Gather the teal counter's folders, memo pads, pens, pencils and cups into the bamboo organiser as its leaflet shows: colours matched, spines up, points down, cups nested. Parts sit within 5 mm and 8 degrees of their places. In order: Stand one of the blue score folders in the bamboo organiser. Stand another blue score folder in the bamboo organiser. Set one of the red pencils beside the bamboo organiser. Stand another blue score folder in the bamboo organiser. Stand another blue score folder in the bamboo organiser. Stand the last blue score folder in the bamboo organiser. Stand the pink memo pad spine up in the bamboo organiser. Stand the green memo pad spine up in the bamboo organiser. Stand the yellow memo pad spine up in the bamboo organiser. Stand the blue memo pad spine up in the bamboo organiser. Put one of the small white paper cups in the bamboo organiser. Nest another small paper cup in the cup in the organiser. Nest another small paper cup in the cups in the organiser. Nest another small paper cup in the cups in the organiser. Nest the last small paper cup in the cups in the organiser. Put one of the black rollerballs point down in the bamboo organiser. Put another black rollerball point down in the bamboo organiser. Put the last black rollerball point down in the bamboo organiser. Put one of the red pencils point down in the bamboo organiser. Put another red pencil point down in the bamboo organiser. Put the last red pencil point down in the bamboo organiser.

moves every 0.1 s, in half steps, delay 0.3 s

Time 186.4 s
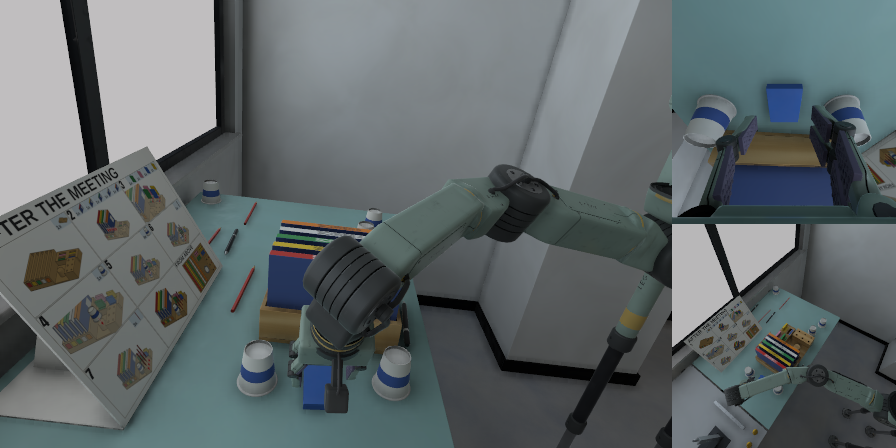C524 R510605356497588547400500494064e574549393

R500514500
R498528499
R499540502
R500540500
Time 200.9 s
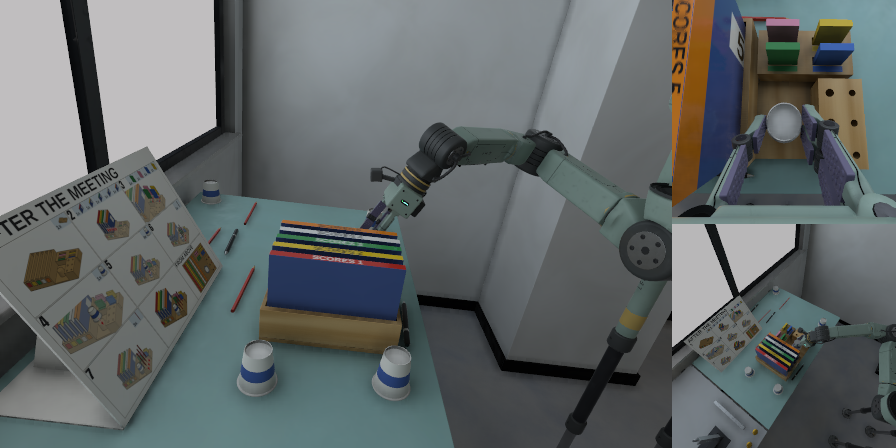C524 R530594441453588502504500600042e632548491

R500526500500500500514e499512502
Re499510502
hold
hold
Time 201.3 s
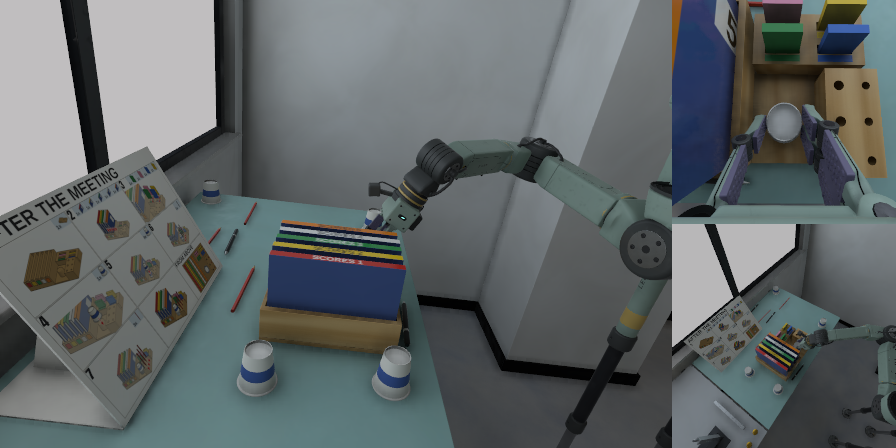C524 R530602441453588502504500600042e632553492

R500500500
hold
hold
hold
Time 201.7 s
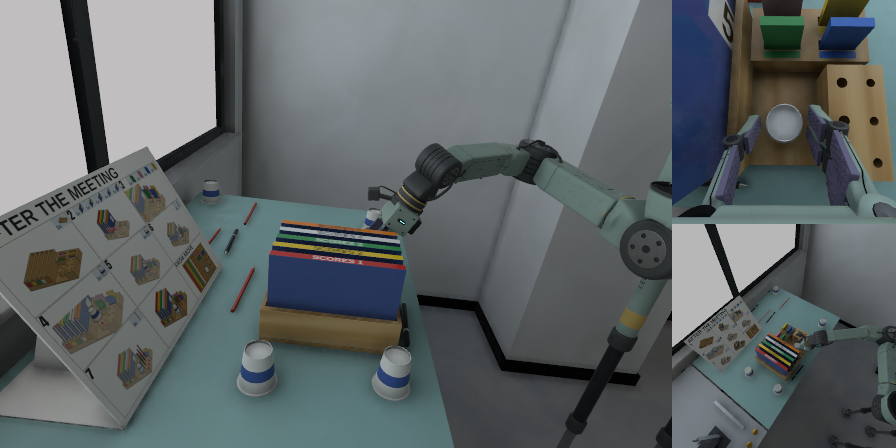C524 R530603441453588502504500600056e632554493

R500484500
R501468506498504499500
R504458527496518500500
R509458553494532501505
R515468581496538500500
R517480596498540499500
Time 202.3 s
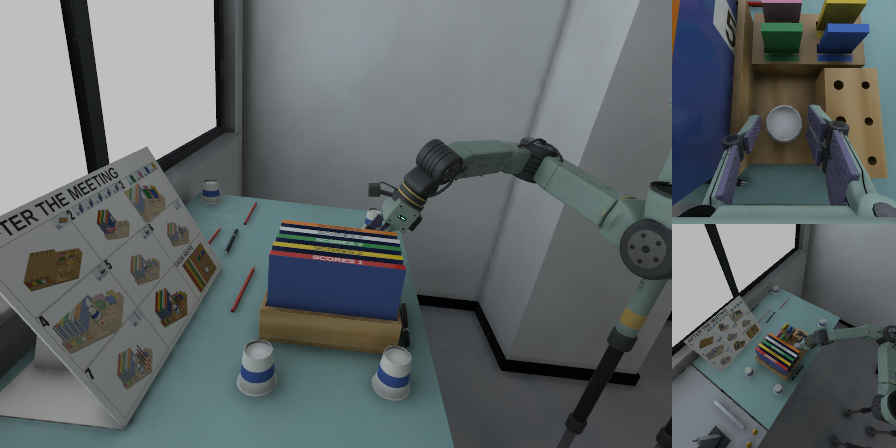C524 R530600442453588502505500600056e632553492

R517490603501540498500
R518494605503542499500
R520496603504542498500
R521498604502542497500
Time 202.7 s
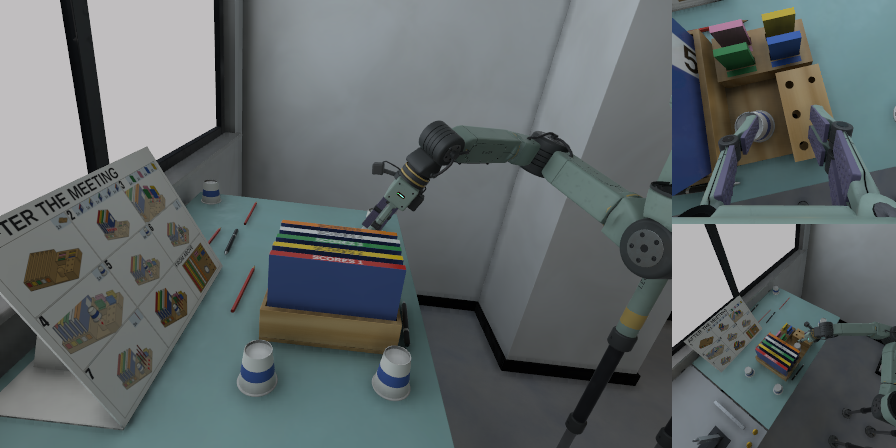C524 R533594457455589511530503595061e639549494

R519498600502540497500
R521500604504540498500
R521500601503540499500
R521502601503540499500
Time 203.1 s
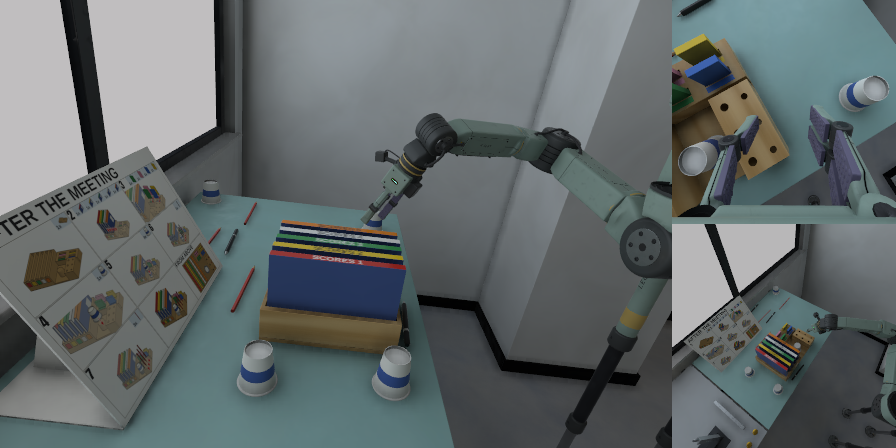C524 R536593478462589525557501582061e644546494

R517506592503536499500
R516510579502532501500
R510512554502522501500
R505512537502514501500
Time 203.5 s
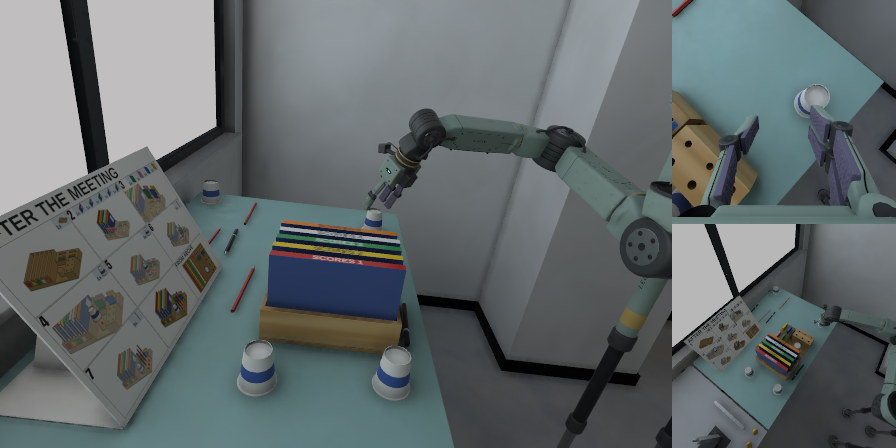C524 R541593500472589536578500562061e647545494

R501506517502508501500
R501502506
hold
hold
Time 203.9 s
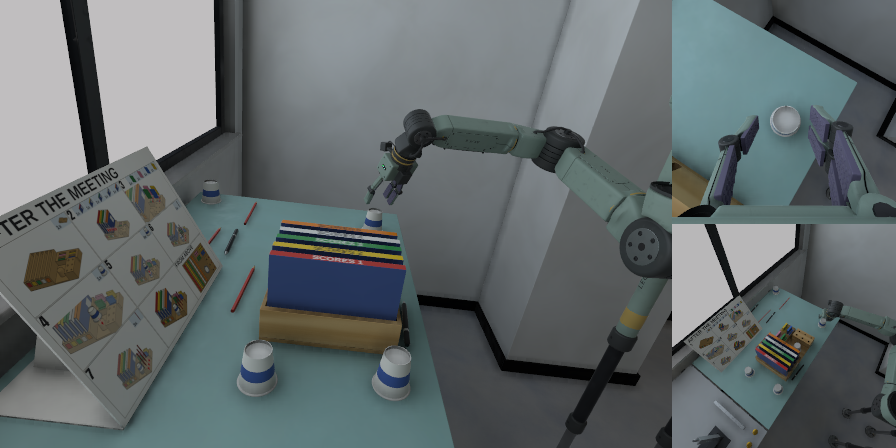C524 R543595513478589541588500547061e647546495

R500516500
R500532500
R500542500
R500544500
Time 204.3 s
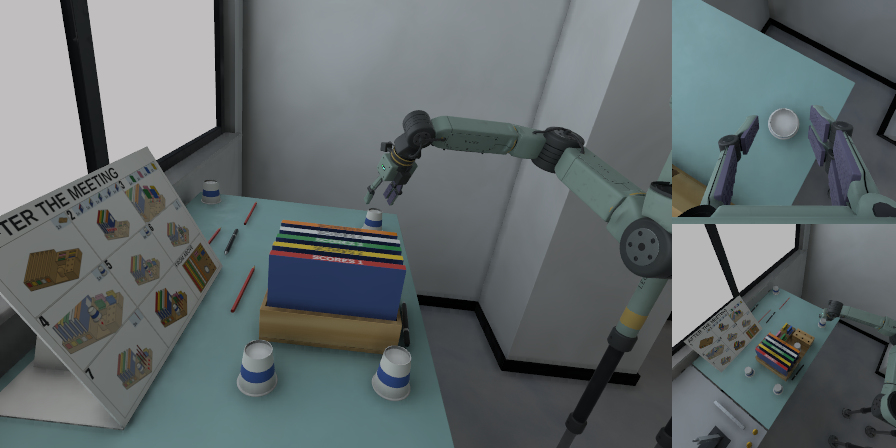C524 R543595514479588542589500546061e647546495

R500540500
R500528500
R500514500
hold
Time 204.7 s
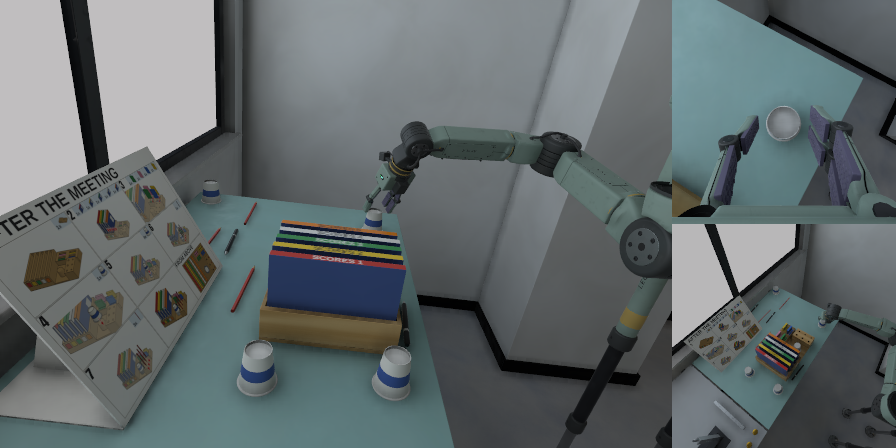C524 R543603514479588542589500546061e647549495

hold
R500500500500498500480
hold
hold
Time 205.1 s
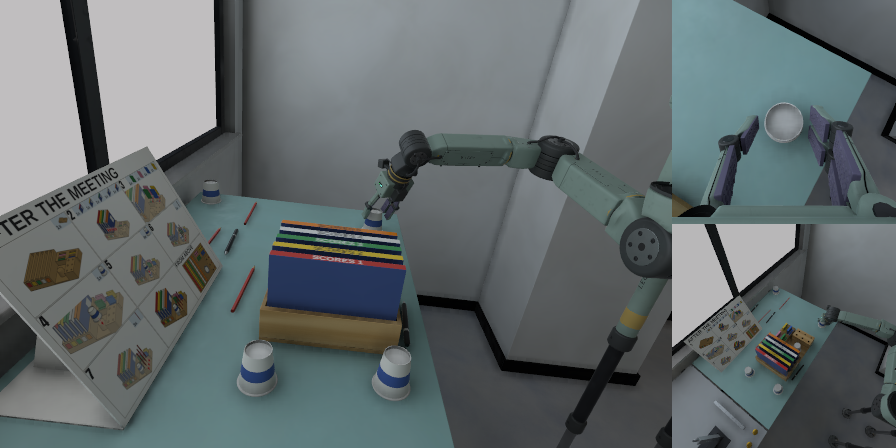C524 R543607514479588542589500546061e647551496

hold
hold
hold
hold
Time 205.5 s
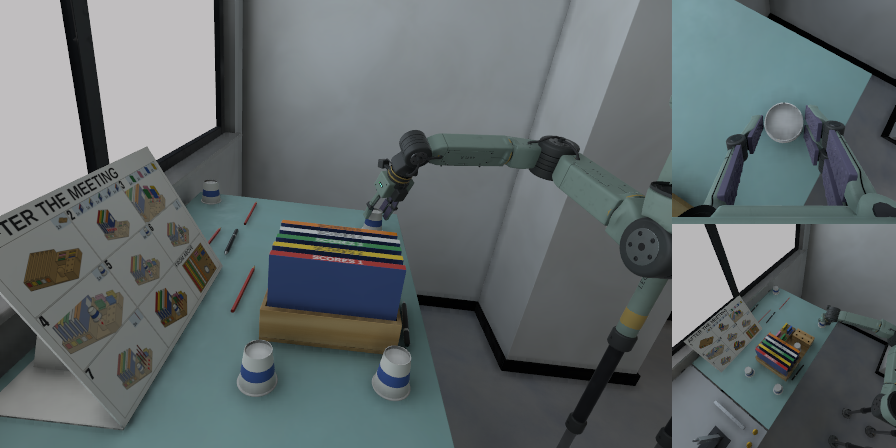C524 R543607514478588542588500547046e647551496

hold
R500500500500500500496
R500500500500500500490
R500500500500500500510
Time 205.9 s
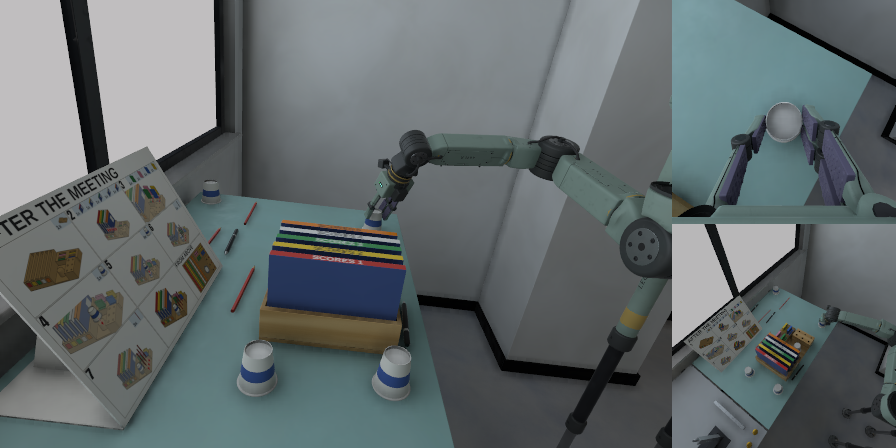C524 R543607514478588542588500547042e647551496

hold
hold
R500500500500500500496
hold
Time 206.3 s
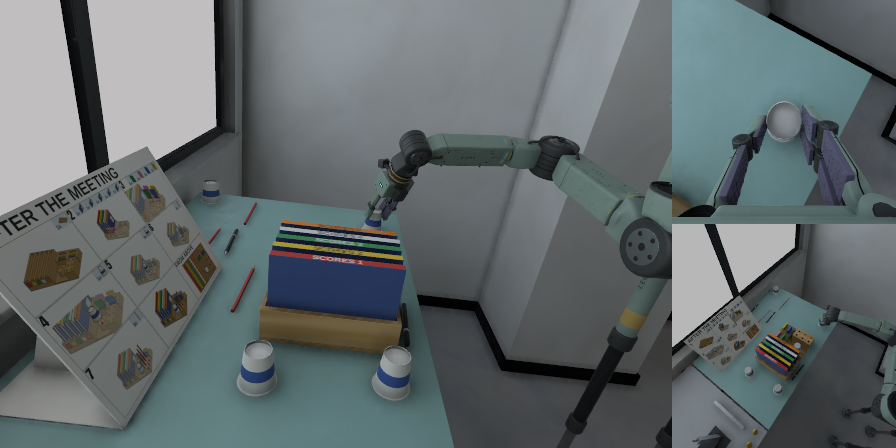C524 R543607514478588542588500547043e647551496

hold
hold
hold
hold
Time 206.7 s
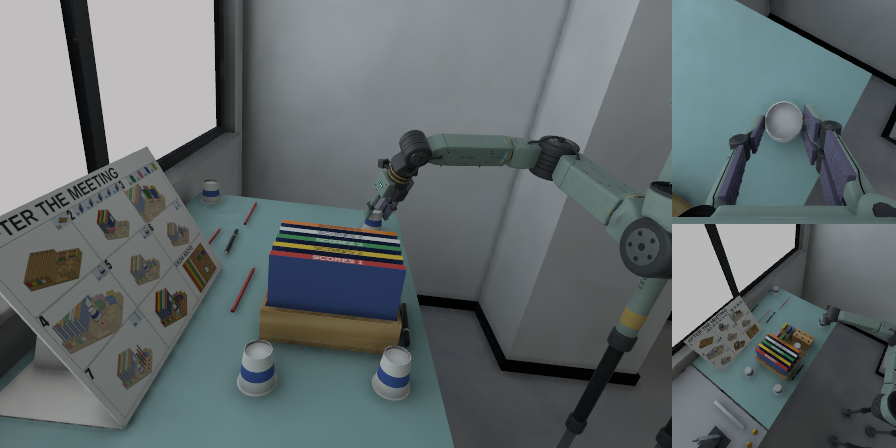C524 R543607514478588542588500547043e647551496

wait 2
R499486497500498500497
R499468490499494502496
R493454467499482502509
R487450442499470502490
R484452421497464501500
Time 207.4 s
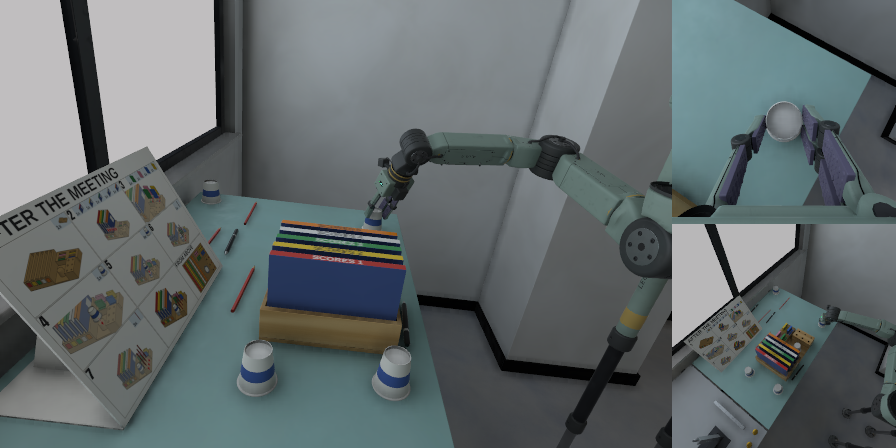C524 R543605513478588541588500548042e647551496

R482452413497464501500
R479450406499462502510
R481452404499462502500
R480458402496462502500
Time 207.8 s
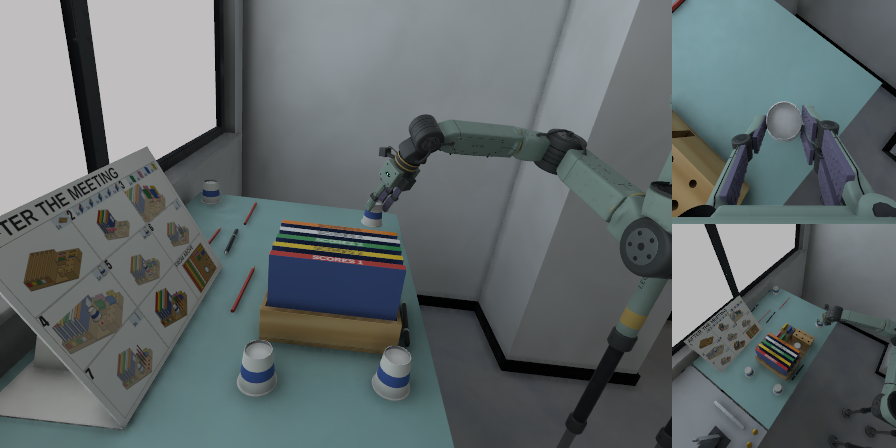C524 R541595500468588535576502565041e649547495

R481466400496460502496
R481476400499460502500
R485486416499466502500
R492496457
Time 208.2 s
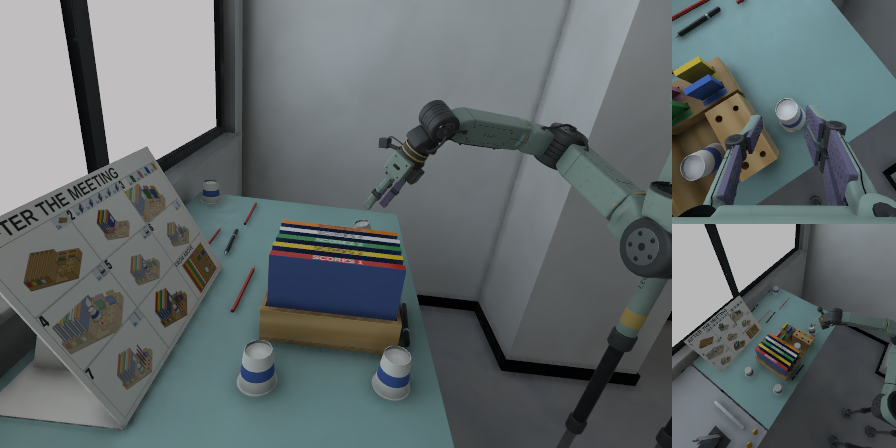C524 R537585480459588524555503583052e647543494

hold
hold
R503508514500504500500
R505518529501506498519
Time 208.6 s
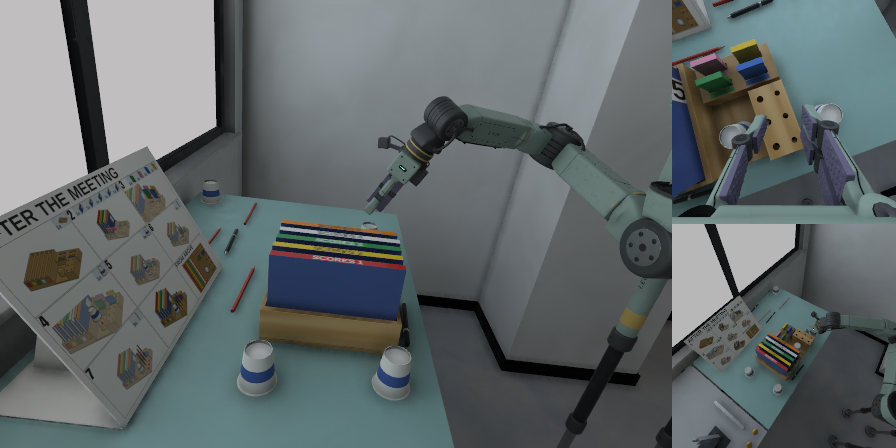C524 R534582466455588515539504592042e644543493

R510530551504510498500
R512540567504514498500
R513544572502518497500
R512540567501516498500
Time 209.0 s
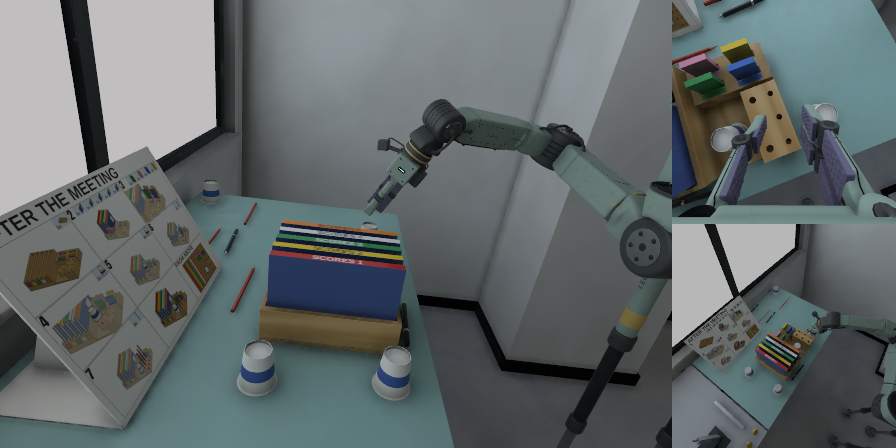C524 R535585470456588517541503591044e645544494

R510530551503512499500
R509520534503508499500
R504508517
hold
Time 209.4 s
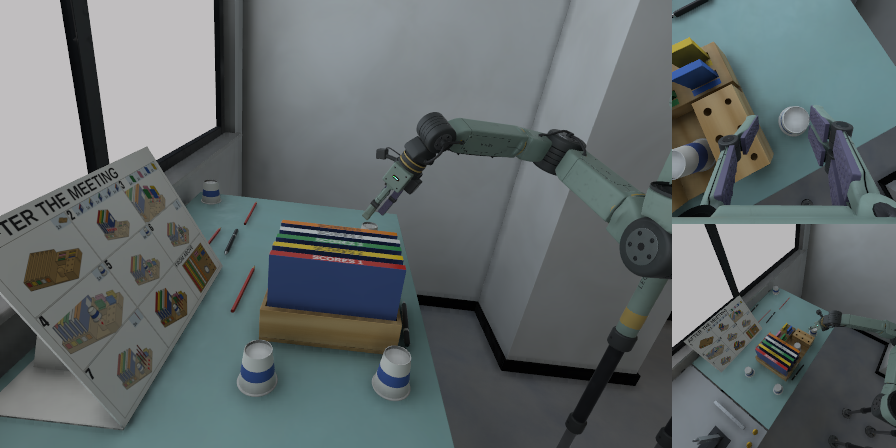C524 R537594485459588523551501586061e648547495

hold
hold
R500516500
R500530500
R500542500
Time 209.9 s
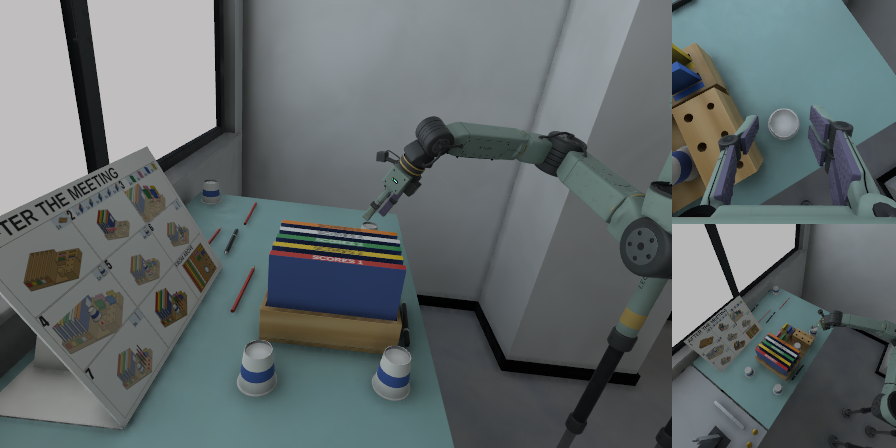C524 R538595488460588525553500585061e650548496

R500542500
R501540498
R501528498
R500514500
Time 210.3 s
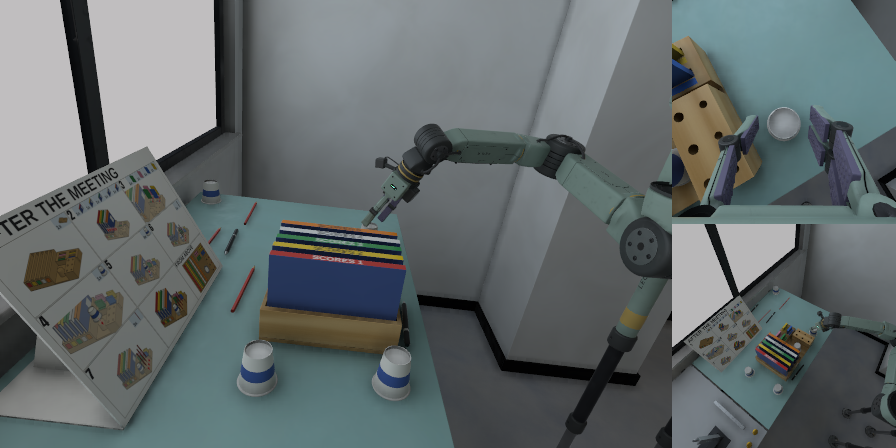C524 R538600488460588525553500585061e650551496

hold
hold
R500500500500500500479
hold
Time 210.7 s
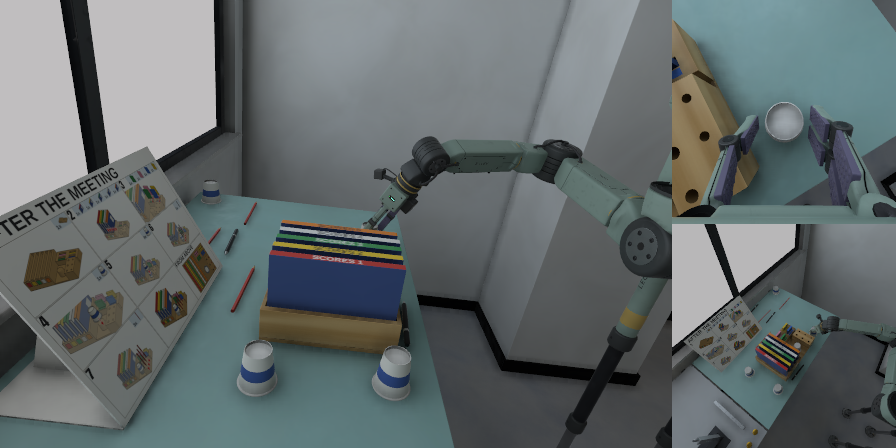C524 R538607488460588525553500585061e650553497

hold
hold
hold
hold
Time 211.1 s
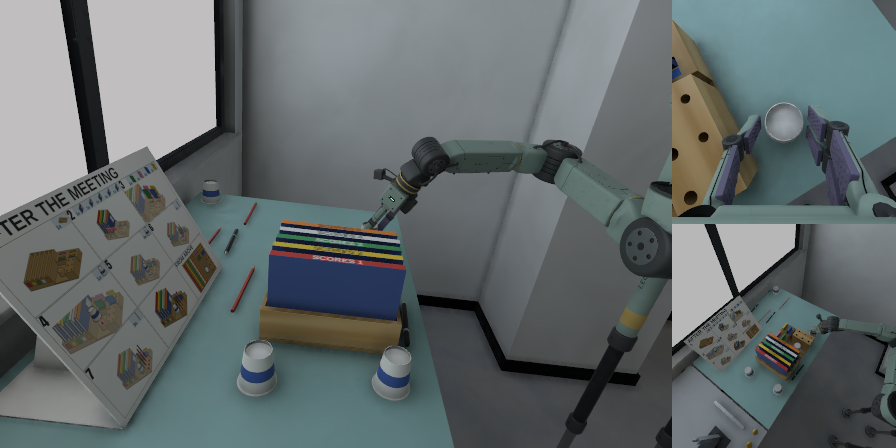C524 R538607488460588525553500585052e650554497

hold
hold
hold
R500500500500500500496
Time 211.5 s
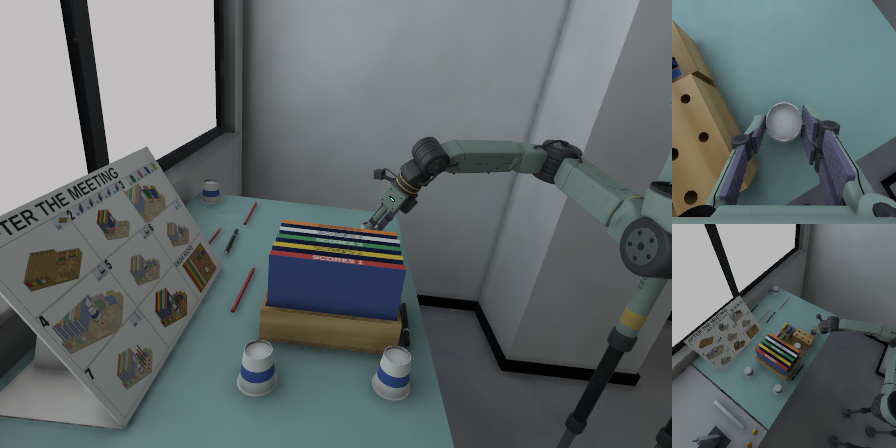C524 R538607488460588525553500585042e650554497

R500500500500500500490
hold
R500500500500500500510
hold
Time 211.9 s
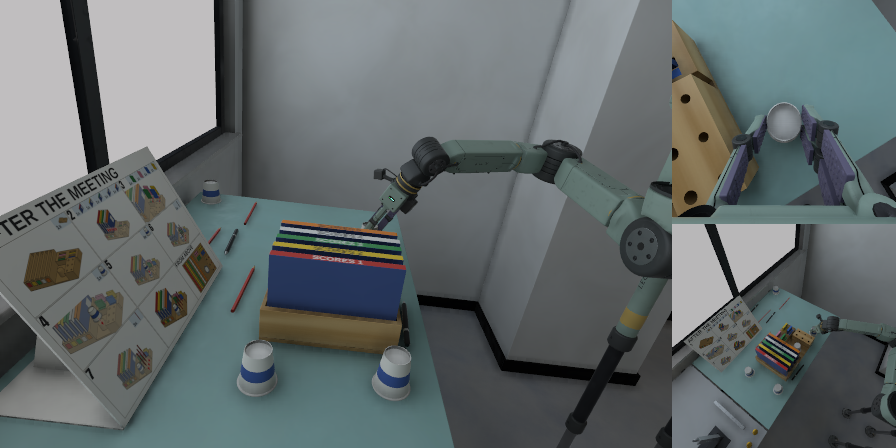C524 R538607488460588525553500585041e650554497

hold
R500500500500500500494
hold
hold
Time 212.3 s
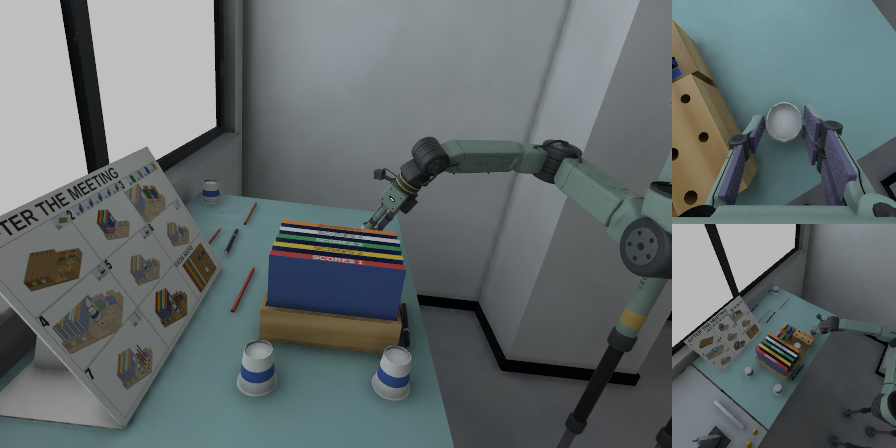C524 R538607488460588525553500585050e650553497

hold
hold
hold
hold
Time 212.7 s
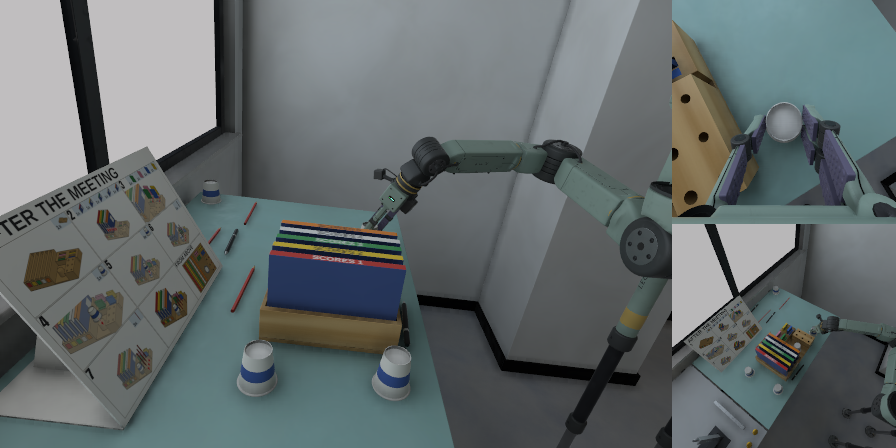C524 R538607488460588525553500585043e650553497

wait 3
R500482500
R499462497502498501500
R497434491505492503500
R491418480507484504500
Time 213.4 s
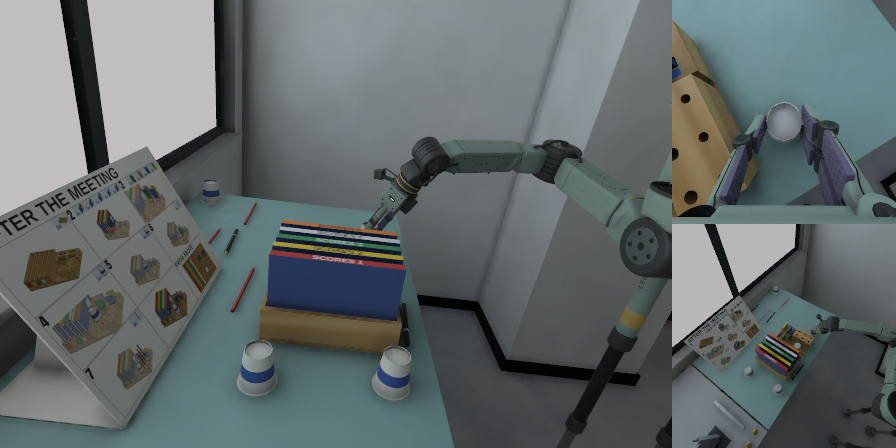C524 R538607488460588525553500585042e650553497

R487414458507480504500
R484422435505476503500
R482448413500472500500
R480472397496468500500
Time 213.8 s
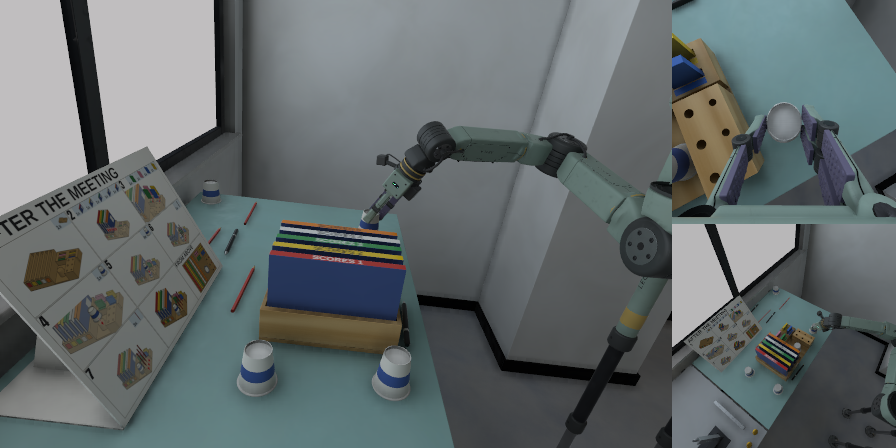C524 R537595486457587526548498587041e650548496

R480492390494468498500
R481500388495470497500
R485510398496472495500
R487518413498474496500
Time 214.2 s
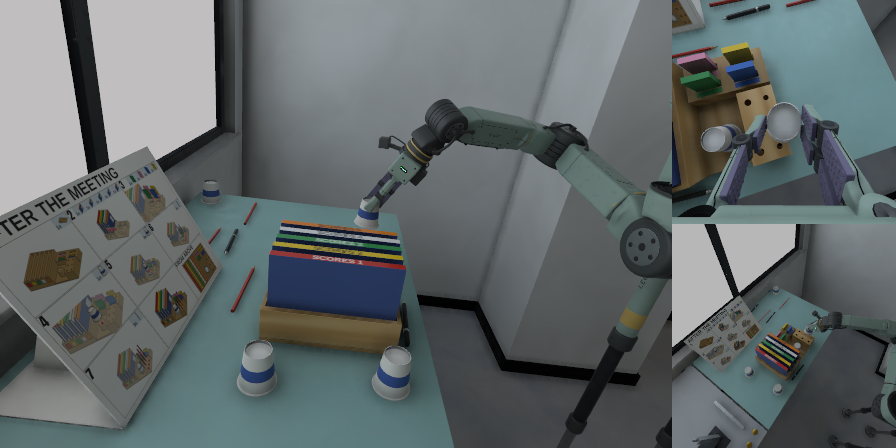C524 R534583469452586517530498595041e646543494

R490520434498480496500
R494514458499488497500
R497506479
R500502493500498500500
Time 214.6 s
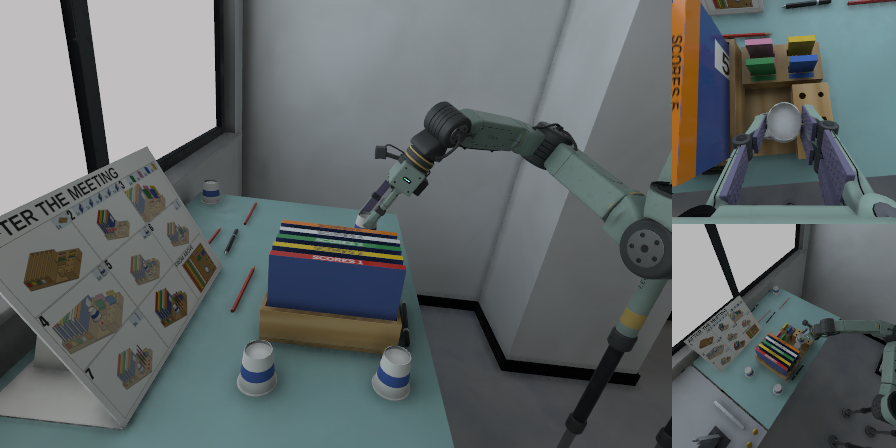C524 R530584447452588505510500600041e636543491

hold
hold
R502508501
R502520501
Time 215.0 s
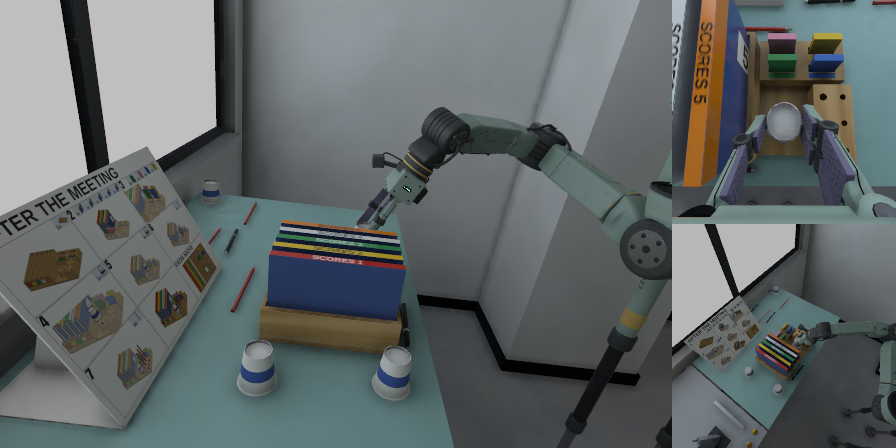C524 R530586441453588502504500600041e633544490

R500530500
R500534500
R500538500
R500542500
